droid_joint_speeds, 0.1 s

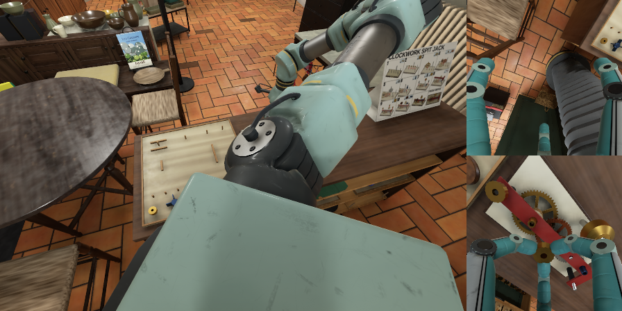R joints 54 122 -100 99 -88 56 -102, 72 -678 127, 0 0 -100, -57 -82 0, 21, tips 0 -19 131, 16 9 132, -16 9 132. L joints 112 20 -93 91 -107 115 -57, 487 56 375, 0 0 -100, 0 -100 0, 142, tips 0 82 147, 71 -41 147, -71 -41 147. Torso joints 388. Base. Head -71 53. Camera 48 -73 654, 19 -57 -80, -95 -33 0

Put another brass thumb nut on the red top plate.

[0.24, 0.21, -0.36, -0.45, 0.26, 0.12, -1.41, 0.95, 0.000, 0.000, 0.000, 0.000, 0.000, 0.000, 0.000, 0.000, 0.000, 0.00, 0.00, 0.00, -0.01, 0.00, 0.00, -0.01, 0.00, 0.000, 0.000, 0.000, 0.000, 0.000, 0.000, 0.000, 0.000, 0.000, 0.000, 0.000, 0.000, 0.00, 0.00, 0.00]
